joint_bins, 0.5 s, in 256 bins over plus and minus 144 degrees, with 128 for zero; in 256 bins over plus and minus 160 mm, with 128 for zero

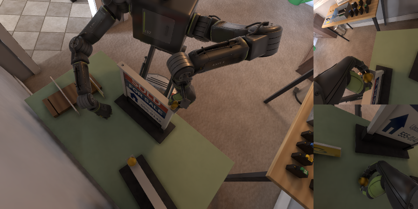R joints 60 25 -73 65 81 -82 -91, 508 -151 34, 20 -27 -94, -56 75 -34, 22, tips 15 27 124, 24 65 125, 6 64 125, -10 40 63, -21 39 57. L joints 134 38 -122 98 120 -100 164, 441 223 381, 14 -32 -94, 42 -84 35, 23, tips 15 -24 125, 24 -63 125, 7 -62 126, -10 -42 58, -22 -41 53. Torso joints 363. Base. Camera 756 210 961, -43 -8 -90, -38 92 10

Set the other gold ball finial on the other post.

128 128 128 129 128 128 128 20 127 120 131 128 130 129 128 132 130 128 128 124 128 128 126 128 128 128 128 128 128 128 22 128 130 128 128 128 128 128 127 128 128 129 131 128 129 130 128 128 128 128
